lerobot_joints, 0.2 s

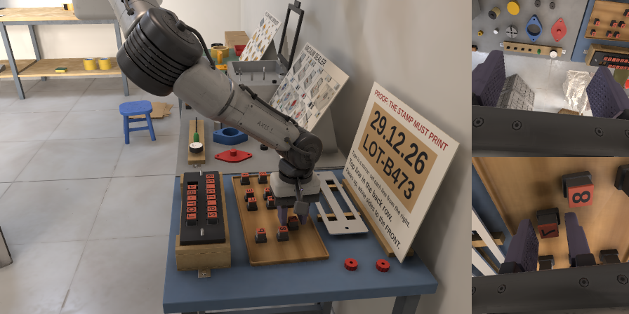R joints 43 63 -83 83 70 -53 109, 418 -468 31, 0 0 -100, -99 -12 0, 33. L joints 97 8 -82 97 98 -98 90, 444 -63 483, 0 0 -100, 0 -100 0, 94. Torso joints 416. Base. Camera 274 -1141 546, 3 88 -48, 100 -3 0
{"right_j1.pos": 42.6, "right_j2.pos": 62.6, "right_j3.pos": -83.2, "right_j4.pos": 83.3, "right_j5.pos": 70.3, "right_j6.pos": -52.9, "right_j7.pos": 108.8, "right_grip.pos": 35, "left_j1.pos": 97.2, "left_j2.pos": 8.5, "left_j3.pos": -81.9, "left_j4.pos": 97.0, "left_j5.pos": 98.2, "left_j6.pos": -98.1, "left_j7.pos": 89.7, "left_grip.pos": 100, "t1.pos": 416.2, "forward.pos": 0.0, "left.pos": 0.0, "turn_left.pos": 0.0}

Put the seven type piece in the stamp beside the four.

{"right_j1.pos": 42.7, "right_j2.pos": 62.6, "right_j3.pos": -83.2, "right_j4.pos": 83.3, "right_j5.pos": 70.4, "right_j6.pos": -52.9, "right_j7.pos": 108.8, "right_grip.pos": 1, "left_j1.pos": 97.2, "left_j2.pos": 8.4, "left_j3.pos": -81.9, "left_j4.pos": 97.0, "left_j5.pos": 98.2, "left_j6.pos": -98.1, "left_j7.pos": 89.7, "left_grip.pos": 100, "t1.pos": 416.2, "forward.pos": 0.0, "left.pos": 0.0, "turn_left.pos": 0.0}
